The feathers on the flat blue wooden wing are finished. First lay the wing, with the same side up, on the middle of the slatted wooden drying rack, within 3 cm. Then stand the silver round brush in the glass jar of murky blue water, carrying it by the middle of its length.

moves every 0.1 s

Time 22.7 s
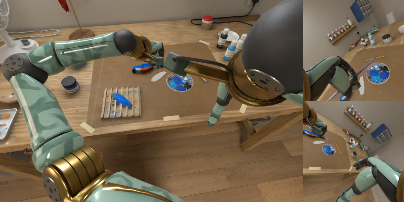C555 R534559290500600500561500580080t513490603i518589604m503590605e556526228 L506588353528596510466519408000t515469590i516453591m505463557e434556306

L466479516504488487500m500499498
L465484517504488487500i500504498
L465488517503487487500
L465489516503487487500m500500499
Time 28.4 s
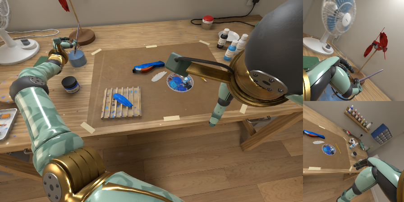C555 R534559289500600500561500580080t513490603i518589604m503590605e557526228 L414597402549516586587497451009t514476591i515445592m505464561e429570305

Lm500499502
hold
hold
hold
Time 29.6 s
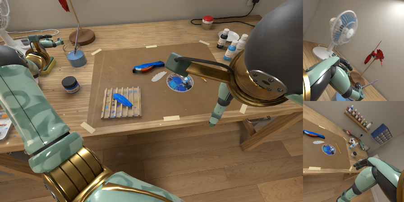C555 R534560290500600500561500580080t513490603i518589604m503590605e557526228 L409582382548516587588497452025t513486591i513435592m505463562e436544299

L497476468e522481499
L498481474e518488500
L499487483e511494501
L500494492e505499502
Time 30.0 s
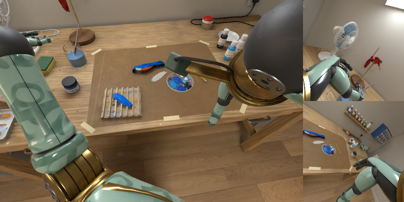C555 R534559290500600500561500580080t513490603i518589604m503590605e557526229 L407573371548515587588497452025t513487591i513435592m505463562e444537298

hold
hold
hold
hold
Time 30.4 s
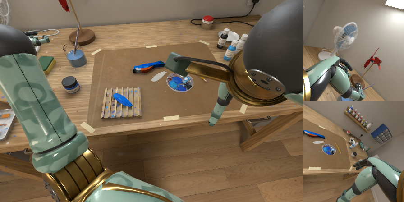C555 R534560290500600500561500580080t513490603i518589604m503590605e557526228 L407573371548516586588497452025t513487591i513435592m505463562e444537298

hold
hold
hold
hold
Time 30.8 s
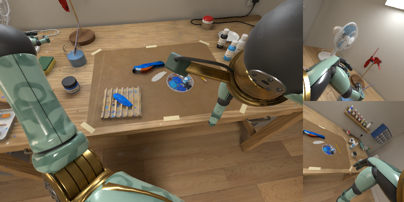C555 R534559290500600500561500580080t513490603i518589604m503590605e557526228 L407573371548516586588497452025t513487591i513435592m505463562e444537298

hold
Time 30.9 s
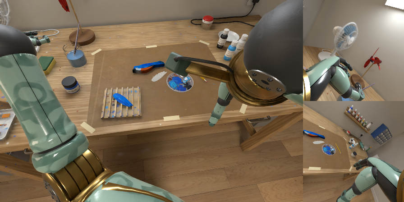C555 R534559290500600500561500580080t513490603i518589604m503590605e557526228 L407573371548516586588497452025t513487591i513435592m505463562e444537298

hold
L501499498
done
